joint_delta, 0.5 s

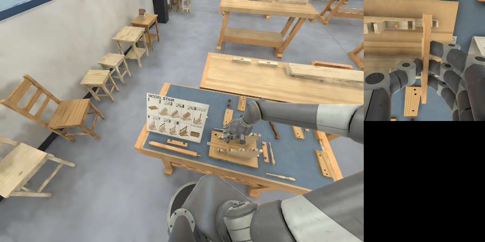R joints 33 38 63 127 -55 50 -70, 440 171 167, -5 9 -100, -41 91 10, 2, tips 0 -13 175, 30 12 177, 0 12 178, -30 13 177. Torso joints 874. Base. Camera -5 199 869, 42 33 -84, 62 -78 0

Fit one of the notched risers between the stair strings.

R377563385510413397656499t500526485i500485494m500484493r500486494 B500500500
